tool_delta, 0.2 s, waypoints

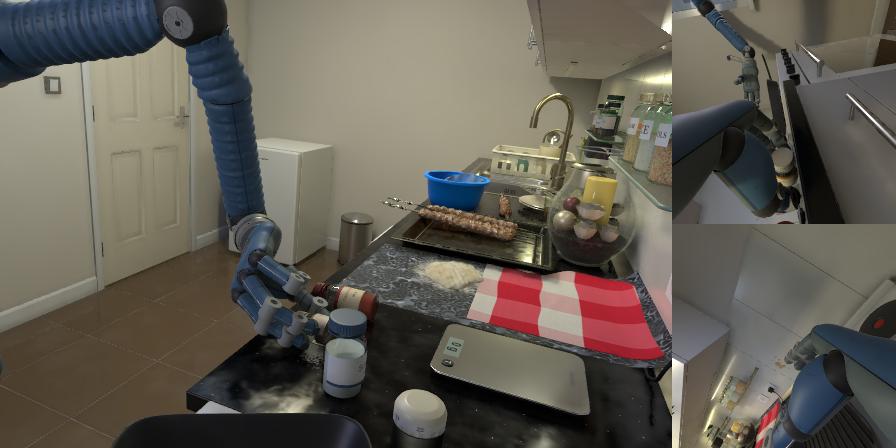R -132 186 203, 49 -7 87, 87 -2 -49, 154, tips 26 -17 196, 37 167 199, 7 168 200, -22 168 194. L -8 385 708, 82 36 -45, 41 18 89, 62, tips 27 -31 198, 41 -119 199, 11 -119 200, -18 -64 106. Camera 401, 2 28 96, 100 -8 0

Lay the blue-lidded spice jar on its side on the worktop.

R500500500500500500500t500500500m500500500 L477495485494504489506t500503500i500497500m500497499r500499499
